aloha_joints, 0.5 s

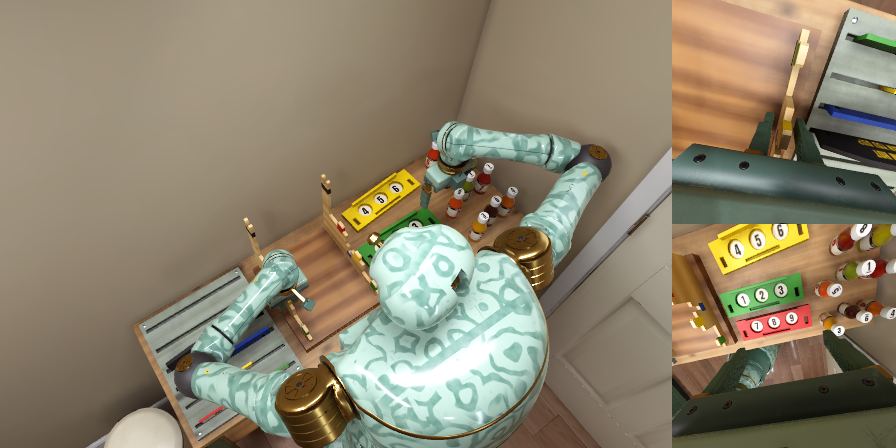R joints 67 77 -60 130 126 -117 92, 348 -330 1031, 0 1 -100, -1 -100 -1, 104. L joints 56 33 -78 108 90 -108 106, 389 123 850, 1 0 -100, 0 100 0, 29. Torso joints 368. Base. Camera -114 298 2168, 41 -27 -87, -56 -83 -1
[0.978, 0.582, -1.361, 1.890, 1.568, -1.891, 1.855, 0.26, 1.164, 1.335, -1.045, 2.273, 2.198, -2.043, 1.599, 0.95, 0.368, 0.000, 0.000, 0.000]

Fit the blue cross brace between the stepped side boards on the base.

[1.124, 0.659, -1.343, 2.032, 1.794, -2.013, 1.794, 0.26, 1.165, 1.334, -1.045, 2.274, 2.199, -2.045, 1.603, 0.95, 0.368, 0.000, 0.000, 0.000]
